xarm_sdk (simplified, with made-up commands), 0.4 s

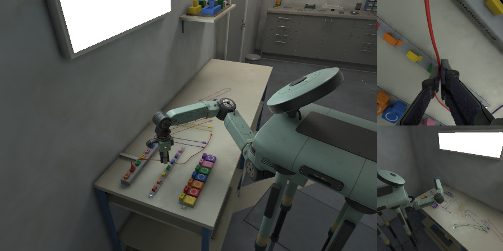R 659 180 915, 0 0 -100, 84 -54 0, 1. Base. Camera -64 833 1810, 53 -62 -57, -76 -65 -1
arm.set_servo_cartesian([658.9, 179.9, 915.4, -179.8, -0.1, 57.5])
arm.set_gripper_position(9)
base.move(0.0, 0.0, 0.0)

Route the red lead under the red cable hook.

arm.set_servo_cartesian([636.6, 232.2, 932.9, -179.8, -0.1, 38.9])
arm.set_gripper_position(0)
base.move(0.0, -0.1, 0.0)
